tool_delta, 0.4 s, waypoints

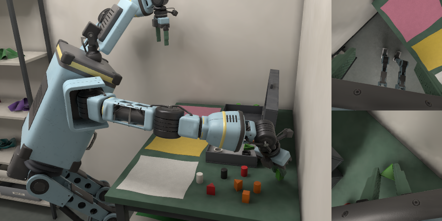R 372 674 1048, 39 87 31, 62 0 -78, 24. L -33 325 1763, 0 100 0, 34 0 -94, 110. Base. Camera 718, -2 37 93, 100 5 0

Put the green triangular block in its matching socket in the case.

R515486450499500503494 L500500500500500500500
